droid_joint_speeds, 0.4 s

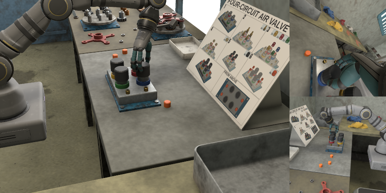R joints -8 46 -6 55 -20 108 137, 512 -38 104, 0 0 -100, -72 -69 0, 39, tips 13 11 104, 21 62 105, 5 63 106. Torso joints 510. Base. Camera 253 -1029 562, 22 84 -49, 96 -27 -2

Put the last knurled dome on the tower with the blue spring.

[-0.02, -0.04, 0.00, 0.07, -0.05, -0.06, -0.07, 0.52, -0.003, -0.052, 0.008, 0.002, 0.024, 0.004, 0.001, 0.028, 0.007, 0.000, 0.000, 0.000, 0.000]
